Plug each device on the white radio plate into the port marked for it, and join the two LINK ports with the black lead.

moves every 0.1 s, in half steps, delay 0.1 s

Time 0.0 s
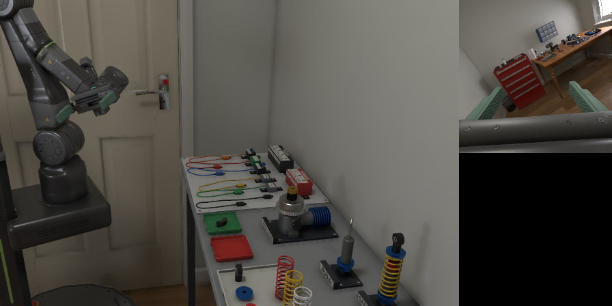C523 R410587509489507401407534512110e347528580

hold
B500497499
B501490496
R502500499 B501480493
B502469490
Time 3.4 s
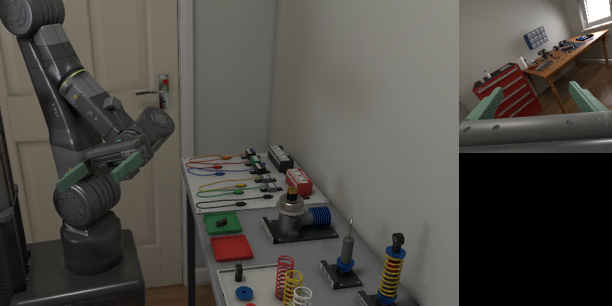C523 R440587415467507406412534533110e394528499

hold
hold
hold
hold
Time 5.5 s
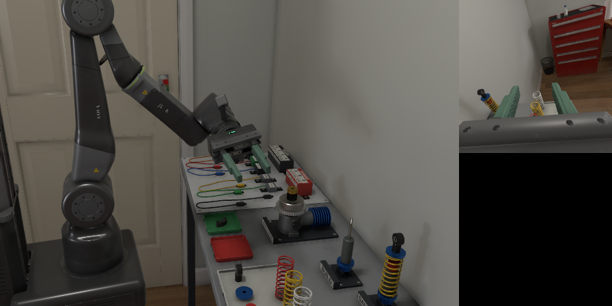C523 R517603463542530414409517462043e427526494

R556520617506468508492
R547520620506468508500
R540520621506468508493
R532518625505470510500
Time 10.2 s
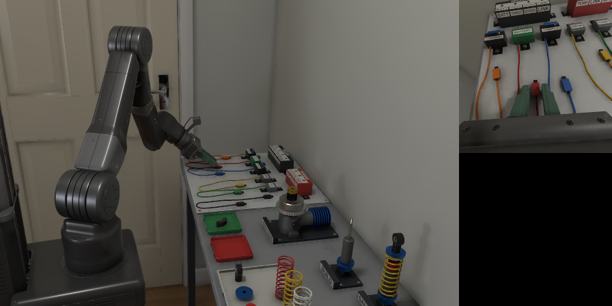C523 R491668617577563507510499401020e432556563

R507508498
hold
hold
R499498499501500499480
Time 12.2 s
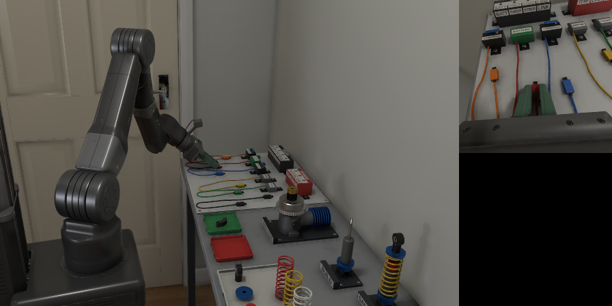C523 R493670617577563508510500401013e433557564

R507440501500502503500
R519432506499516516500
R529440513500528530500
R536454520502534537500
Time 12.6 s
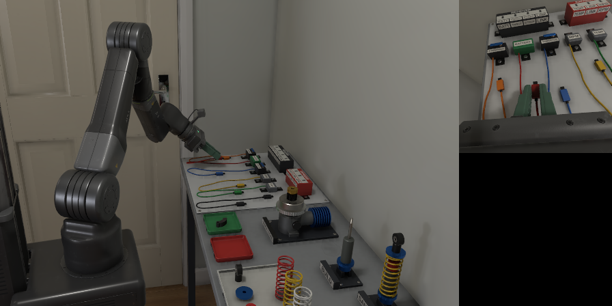C523 R495659618574567504505500400013e432552559

R545464522504536539500
R548472522506538541500
R549480521509538541500
R547484519513538539500
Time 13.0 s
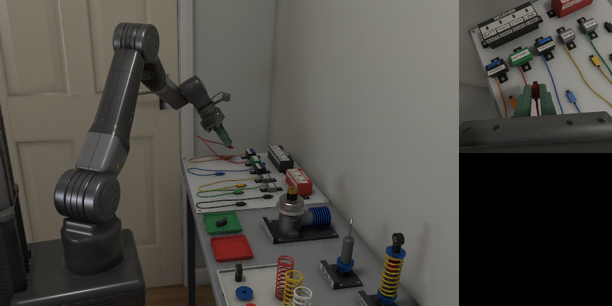C523 R506650624546588488474500403013e441556561

R549488518516538539500
R549490518518536536500
R549490518521536536500
R546490515524538533500
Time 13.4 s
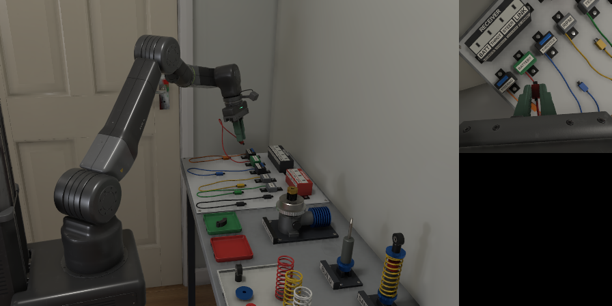C523 R517648628515598491448500415013e455565563

R547492514525538532500
R547492514530538530500
R547494514531538528500
R547494511532538524500
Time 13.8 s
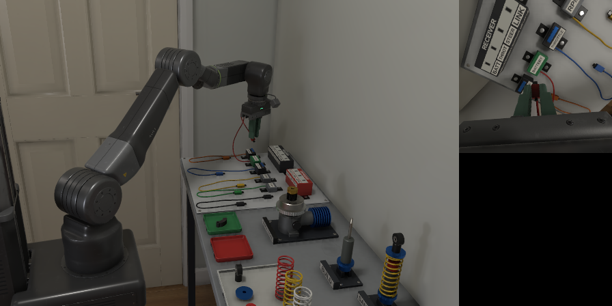C523 R526647631493600507428500431013e466570562

R549494512535538521500
R549496512536538520500
R550500514538538518500
R552506518539538514500
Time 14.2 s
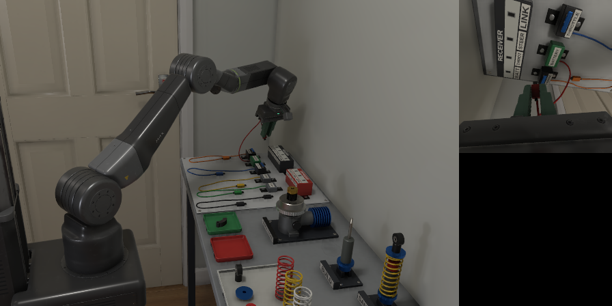C523 R539647635482590540409500458013e478573555

R550512519537534510500
R535524518524522506500
R519534518511510502500
R506524511
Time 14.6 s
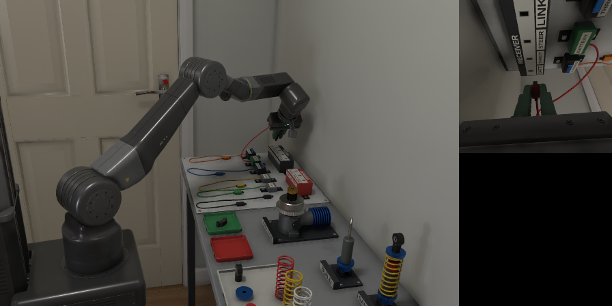C523 R548651640486578561402500478013e483577553

hold
R497496497
hold
hold
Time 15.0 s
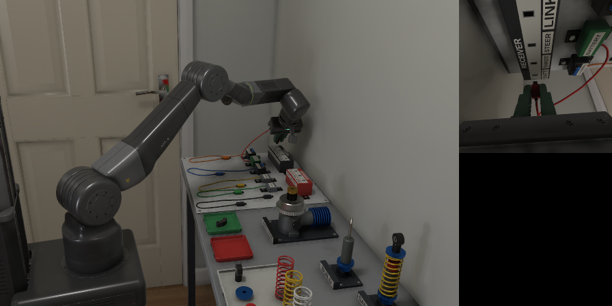C523 R548653641487577562402501479013e483577553

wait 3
R500502494500504500500
R500508492501506501500
R498508493
R498504496
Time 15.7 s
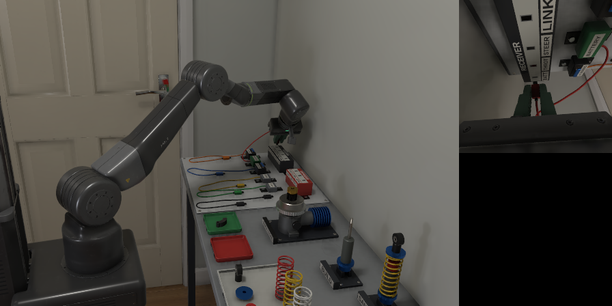C523 R548654640488577563402500481013e483577553

R500502497
R500502497
R499504499
R497506497
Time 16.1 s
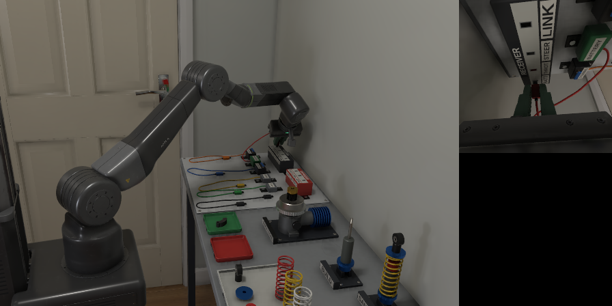C523 R549656640488577563402500481013e483577553

R497512497
R500518497
R500524497
R500532497
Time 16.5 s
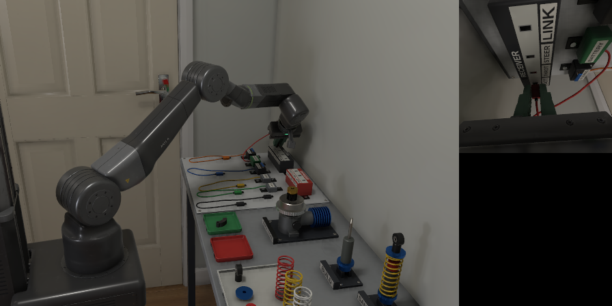C523 R548657640488576564402500481013e483578553

R497526497
R497522497
R497512497
R497500497
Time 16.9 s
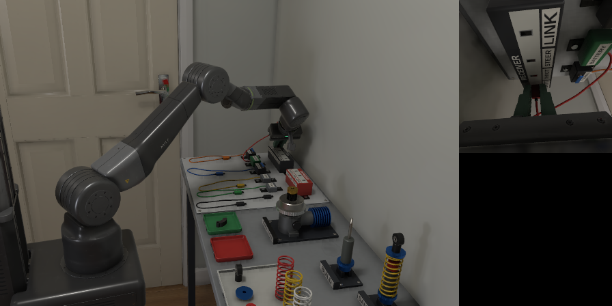C523 R549658640488575565402501481013e484578553

R497496497
R497492497497500500500
hold
hold
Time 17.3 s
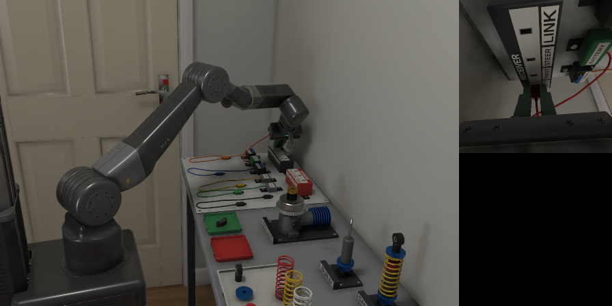C523 R549658640488577562402500481013e483578553

R498496496
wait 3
R497496497500500500510
R497496497500500500508
hold
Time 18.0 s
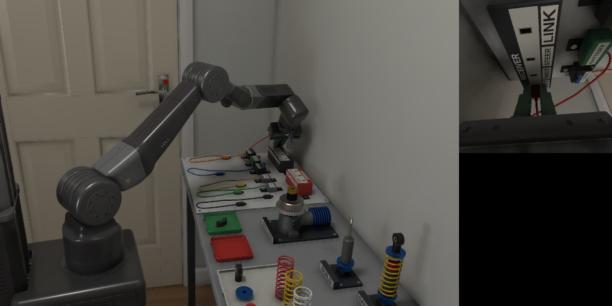C523 R548658640488577562402500482021e483578553

hold
R500488489499498501500
R499460466494494500500
R491440442486484495500
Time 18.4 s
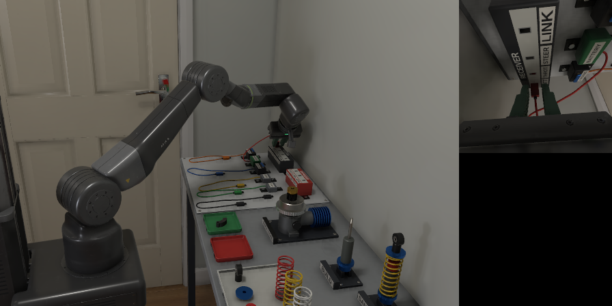C523 R548656638487578561402499480021e483577553

R472446430473470491500
R456464430463462487500
R449476437461458483500
R445484441461456480500
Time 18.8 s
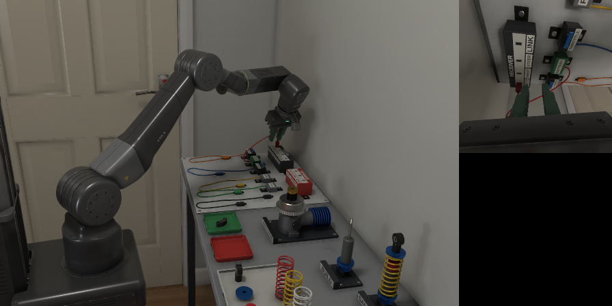C523 R540645622483592536411501455021e477567550

R444492448464456477500
R443496453466456474500
R440500459466456472500
R439502466469458469500
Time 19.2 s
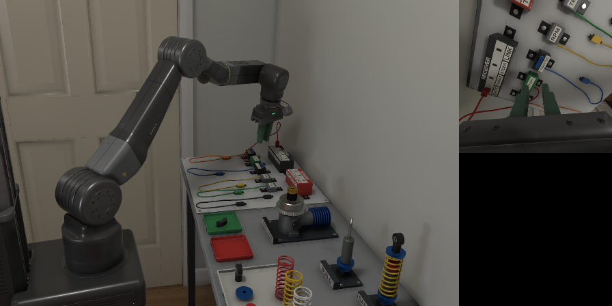C523 R528645612494600506431501428021e464558550

R438504470473458467500
R435506473476458464500
R432508476477458463500
R431510480481458461500
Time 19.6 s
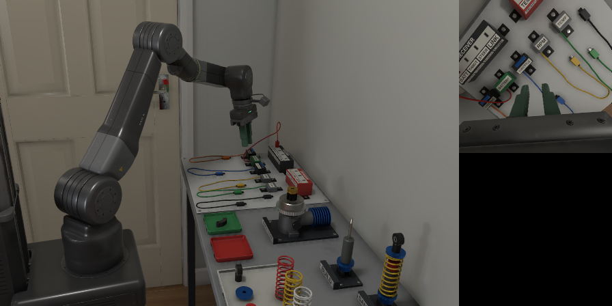C523 R514646607522597490457500410021e448549549

R430512484486458460500
R426514486488460459500
R423516486493460458500
R424520485495460458500
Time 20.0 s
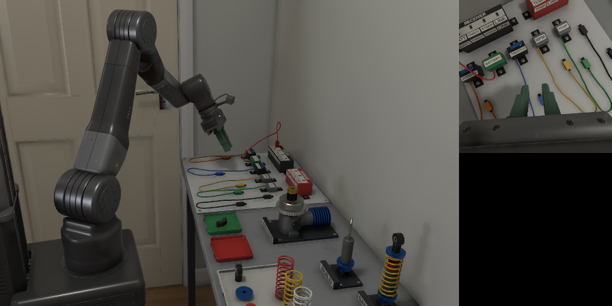C523 R498650604554584493488500401021e434542545

R424528485498460460500
R434538489500464465500
R463542493502474474500
R490538496502484486500
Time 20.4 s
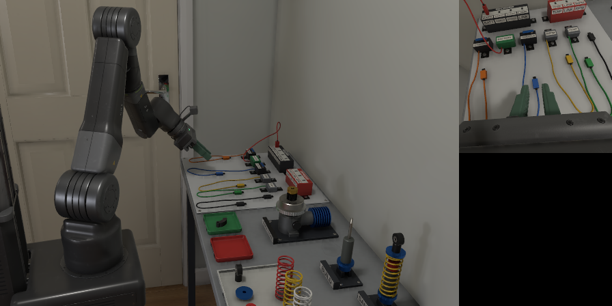C523 R484657602574567510514499401021e428543548

R501522499503492494500
hold
hold
hold
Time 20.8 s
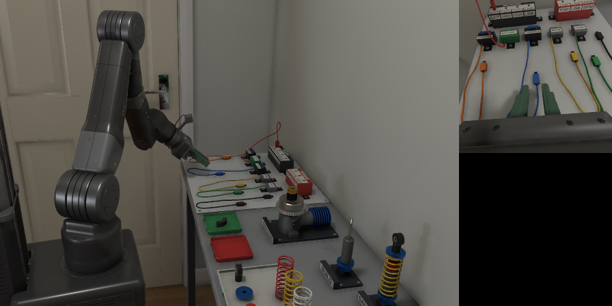C523 R484660602575565513517500402021e429544550

hold
R514508499
R527520500500498500500
R534530501500496500500
R535532503500494500500
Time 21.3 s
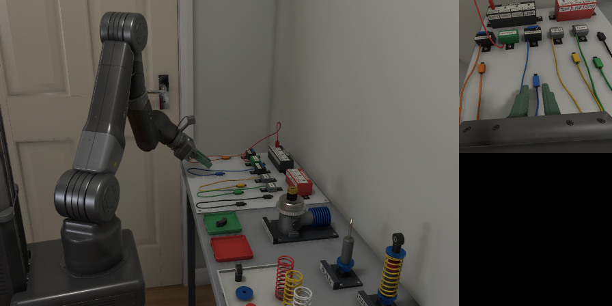C523 R487663602575565514518500402021e432546551

R528526502
R518520501
R510512501
R508506500
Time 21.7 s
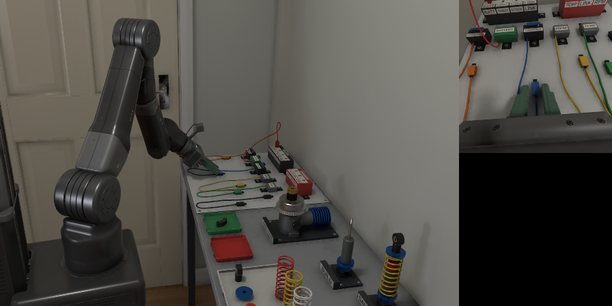C523 R493669603575565515520500402021e438550555

R504502498
hold
hold
R499498499500500500479
hold
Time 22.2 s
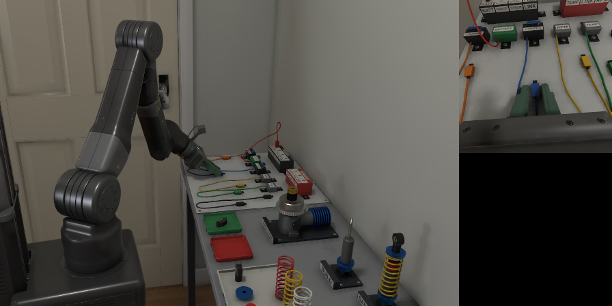C523 R494670603575565515521500402021e439551556

hold
hold
hold
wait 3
R503466500
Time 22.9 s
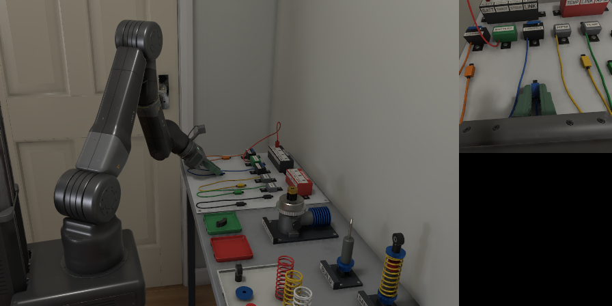C523 R494670603575565515521499402013e439551555

R507434501501504501500
R516432506500518508500
R525446515498532517500
R531458523498542523500
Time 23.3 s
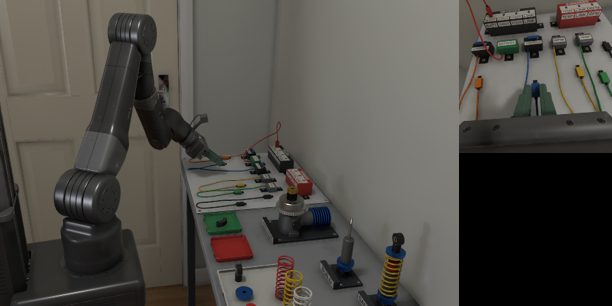C523 R497658604573568509511501401013e435545549

R539466525500546527500
R545474528503548532500
R548478528506550535500
R548484528511548535500
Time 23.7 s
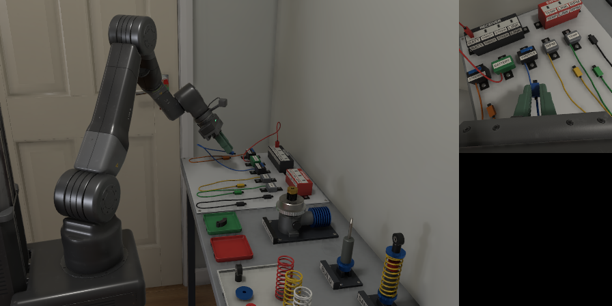C523 R505651610558581489481500402013e437548553

R549488526514546535500
R552490523518546533500
R550490522521544533500
R549490521527542533500
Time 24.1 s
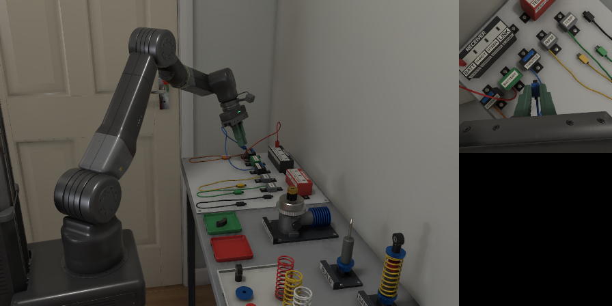C523 R518649617525595483443500418013e453559559

R549490521531542531500
R550490519532540530500
R550490516535538527500
R549492515539538525500
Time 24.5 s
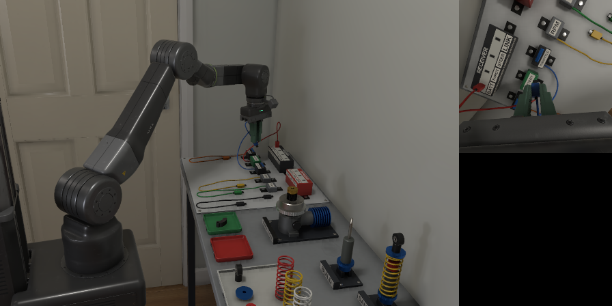C523 R528647621501600499423500436013e463565558

R549494515543536524500
R552498515545534522500
R553500516545534519500
R552506521547532516500
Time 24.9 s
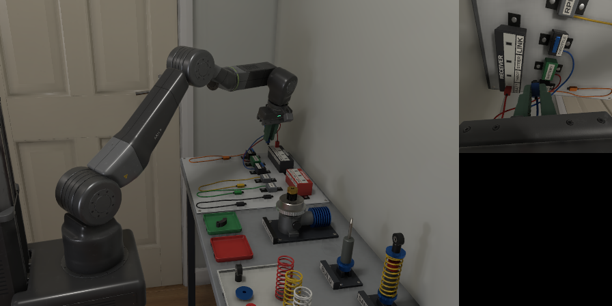C523 R539646625486594532408500460013e475568552

R549516521549528512500
R535532518534518507500
R518540516514510502500
R503528511
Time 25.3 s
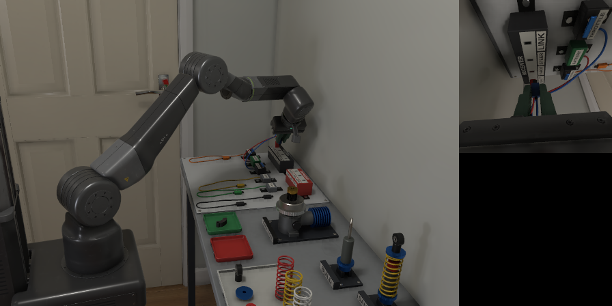C523 R550651630487577562402500479013e483571547

hold
hold
hold
R499498499501500501500
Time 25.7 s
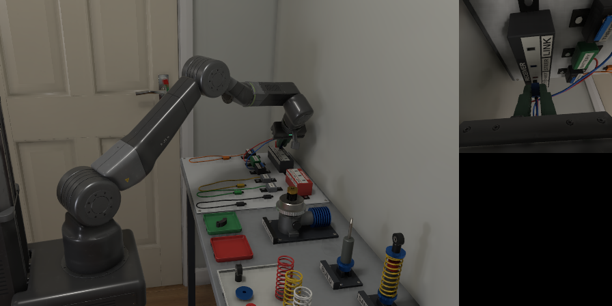C523 R550654631488576563402500481013e484573548

hold
R498500496
R497504497
R497506497
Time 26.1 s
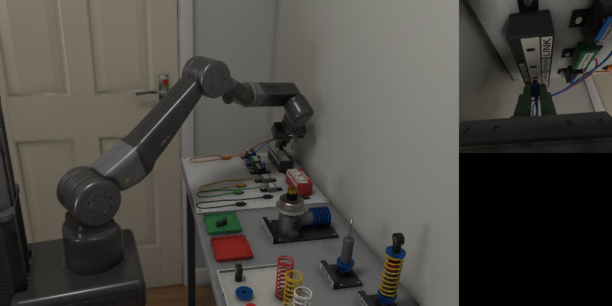C523 R550655631488576564402500481013e484573548

R497508497
R499510499
R500514497
R500522497
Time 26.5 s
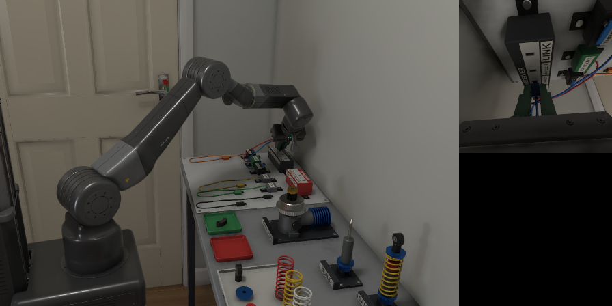C523 R550656631488575565402500481013e484574548

R499532499
R499530499
hold
R497520497
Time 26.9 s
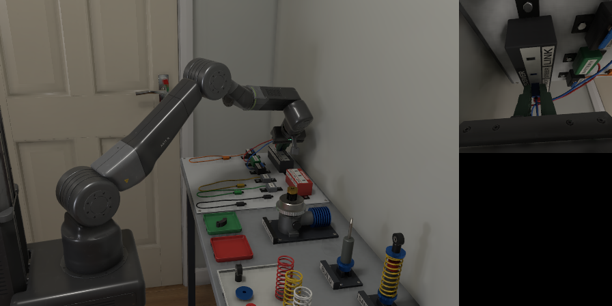C523 R550658632488574566402500481013e485574548

R497508497
R497500497
R497496497
R497494497
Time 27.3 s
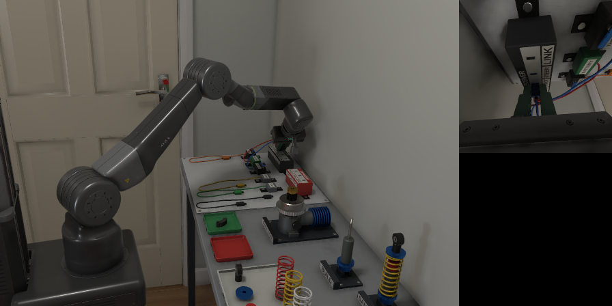C523 R550658632488576564402500481013e485574548

hold
hold
R497494497500500500510
R497494497500500500508
hold
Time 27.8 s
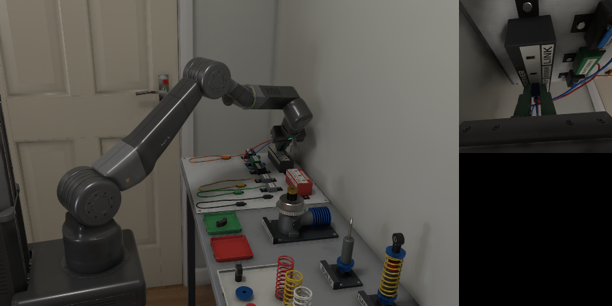C523 R550658632488576564402500482013e484574548

R498494496
R501486487499498499500
R502466472496494499500
R497454456487484496500
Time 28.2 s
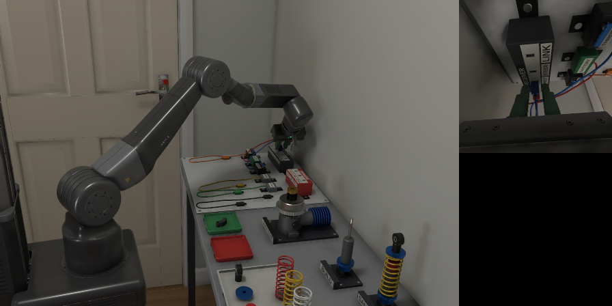C523 R550655630488577563402500480021e484573548

R489458449474470493500
R482466451464462489500
R474476452463460485500
R467482450464458480500
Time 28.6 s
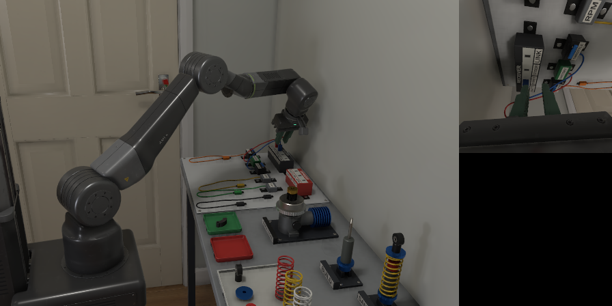C523 R548647620481589542409501458021e482570547

R461486451465458479500
R458490454465458476500
R454492455468458473500
R447494460472458471500
